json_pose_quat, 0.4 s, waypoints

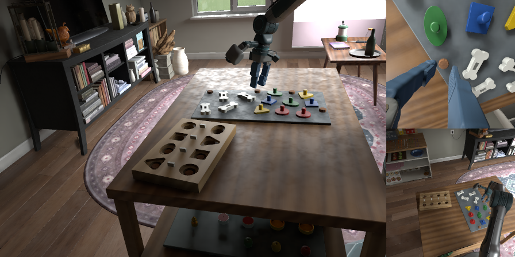R 624 -343 49, 16 8 -98, 62 77 16, 31. Base. Camera 483 920 529, 29 -83 -47, -96 -28 -8
{"arm": {"position": [0.624, -0.343, 0.049], "rotation": [0.060, 0.333, 0.939, 0.063], "gripper": 0.031}, "base": [0.000, 0.000, 0.000]}

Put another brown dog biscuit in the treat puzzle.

{"arm": {"position": [0.625, -0.342, 0.024], "rotation": [0.061, 0.333, 0.939, 0.063]}}
